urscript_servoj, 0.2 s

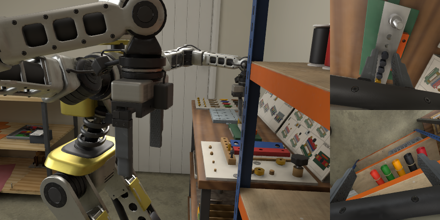R joints 27 103 -7 121 -69 102 -151, 291 -391 221, 0 0 -100, 0 100 0, 110. L joints 120 81 -122 98 -87 85 121, 397 458 93, 2 1 -100, 96 26 2, 24. Torso joints 343. Base. Camera 464 -788 399, -31 92 -24, 94 33 2
servoj([0.4797, 1.7971, -0.1142, 2.1120, -1.1985, 1.7779, -2.6285]) # right
rq_move(0) # right
servoj([2.0920, 1.4152, -2.1377, 1.7063, -1.5122, 1.4896, 2.1035]) # left
rq_move(198) # left
set_torso([0.343])
set_base([0.000, 0.000, 0.0000])

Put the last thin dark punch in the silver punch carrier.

servoj([0.4824, 1.7974, -0.1175, 2.1118, -1.1987, 1.7774, -2.6295]) # right
servoj([2.1355, 1.4061, -2.0881, 1.7177, -1.4890, 1.5783, 2.0993]) # left
set_base([0.000, 0.000, -0.0001])
